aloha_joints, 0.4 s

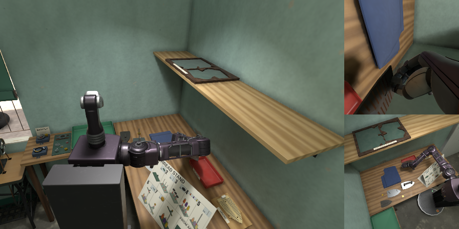R joints 85 81 -114 107 16 -50 32, 473 -468 175, 16 -72 -68, 95 30 -9, 9, tips 13 29 105, 21 51 106, 6 51 105, -9 36 47, -18 35 43. Torso joints 748. Base. Camera -566 -212 1048, 85 -11 -51, -9 -99 8
[1.481, 1.413, -1.992, 1.876, 0.273, -0.871, 0.555, 0.11, 0.013, 0.029, 0.105, 0.021, 0.051, 0.106, 0.006, 0.051, 0.105, -0.009, 0.036, 0.047, -0.018, 0.035, 0.043, 0.748, 0.000, 0.000, 0.000]

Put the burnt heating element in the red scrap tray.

[1.287, 1.431, -2.011, 1.615, -0.009, -0.569, 0.838, 0.00, 0.013, 0.049, 0.097, 0.018, 0.040, 0.102, 0.005, 0.044, 0.102, -0.009, 0.036, 0.047, -0.018, 0.035, 0.043, 0.748, 0.000, 0.000, 0.000]
